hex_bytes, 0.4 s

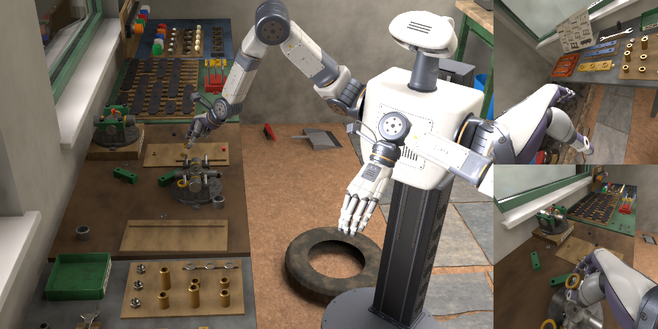R -191 911 1620, -52 83 -20, -22 9 97, 20, tips 15 22 124, 15 69 125, 6 45 63, -10 43 56, -22 42 51. L 266 783 1042, 0 100 0, 66 0 75, 96, tips 15 12 123, 21 -106 124, 4 -106 125, -13 -107 122, -28 -104 102. Base. Camera 1085, 0 52 85, 100 -1 0

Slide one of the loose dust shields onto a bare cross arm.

92B7759AE89A4388ABF32800800800800800800800800800800800800800800800800800800800800800000800800800800800800800800800800800800800800800800800800
